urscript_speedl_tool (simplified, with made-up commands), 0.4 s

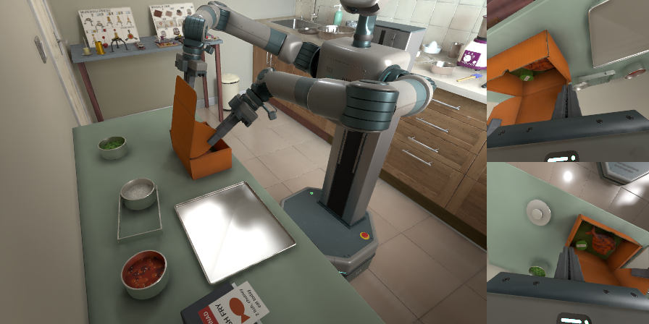R -215 440 966, -21 97 -12, 68 6 -73, 2. L -104 476 760, -72 66 -23, 25 -6 -97, 2. Base. Camera 1477, 0 60 80, 100 0 0

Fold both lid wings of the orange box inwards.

right: speedl(in_tool([0.038, 0.036, 0.023, 0.04, -0.39, 0.54]), a=5)
right: rq_move(255)
left: speedl(in_tool([0.035, -0.036, 0.009, -0.31, -0.39, -0.42]), a=5)
left: rq_move(255)
set_base([0.000, 0.000, 0.000])
